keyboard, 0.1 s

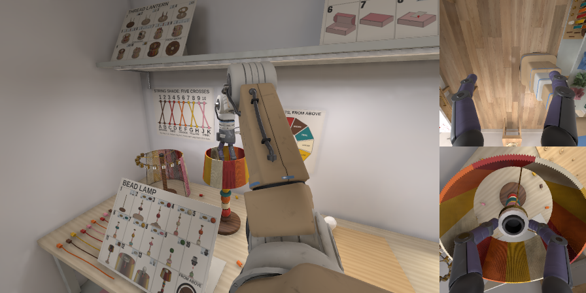R 27 295 640, 0 100 0, 45 0 -89, 49, tips 0 -32 146, 0 34 146. L -517 298 -282, 0 100 0, 36 0 93, 126, tips 0 75 146, 0 -74 147. Base. Head -69 19. Camera 594, 0 33 95, 100 0 0

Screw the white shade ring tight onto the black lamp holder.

R> e12 x15
